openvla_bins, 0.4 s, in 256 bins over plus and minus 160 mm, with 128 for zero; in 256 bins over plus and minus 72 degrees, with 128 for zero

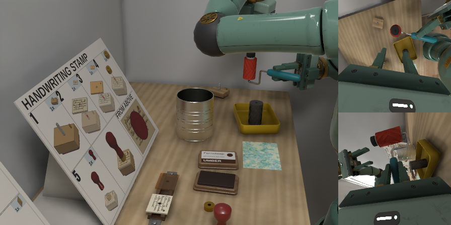R 321 -117 1206, -96 13 -26, 1 90 44, 21. L 226 -208 1154, 0 81 59, 79 36 -49, 45. Base. Camera 1361, -1 -90 -43

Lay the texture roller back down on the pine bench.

71 133 125 149 127 118 0 108 136 82 148 110 118 104 128 128 128
